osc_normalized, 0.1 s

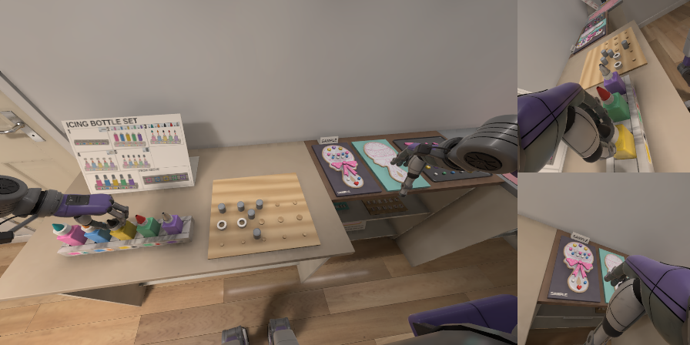R 332 -450 1062, 0 0 -100, 88 -48 0, 96, tips 15 -12 123, 21 106 124, 4 106 125, -13 107 122. L 380 383 938, 0 0 -100, -32 95 0, 27, tips 15 -24 124, 24 -66 125, 6 -65 125, -10 -42 56. Base. Camera 84 -12 1429, 65 -10 -75, -15 -99 0

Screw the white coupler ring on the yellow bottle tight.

[0.000, 0.000, 0.000, 0.000, 0.000, 0.000, -1.00, 0.000, 0.000, 0.000, 0.000, 0.000, 0.000, 0.000, 0.000, 0.000, 0.000, 0.000, 0.000, 0.002, -0.004, -0.001, -0.005, 0.000, -0.315, 0.76, 0.000, 0.000, 0.000, 0.000, 0.000, 0.000, 0.000, 0.000, 0.000, 0.000, 0.000, 0.000, 0.000, 0.000, 0.000]
